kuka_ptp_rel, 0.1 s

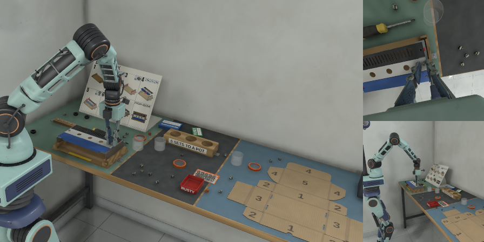R joints 50 44 47 112 -47 45 -158, 471 -109 90, 0 0 -100, 3 -100 0, 17. Torso joints 427. Base. Camera -780 -921 962, 83 33 -45, 41 -91 9

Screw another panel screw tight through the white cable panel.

PTP_REL {A1 1.00, A2 1.18, A3 1.57, A4 -0.09, A5 -1.91, A6 0.88, A7 -2.31}
SET_torso({t1 1.1})
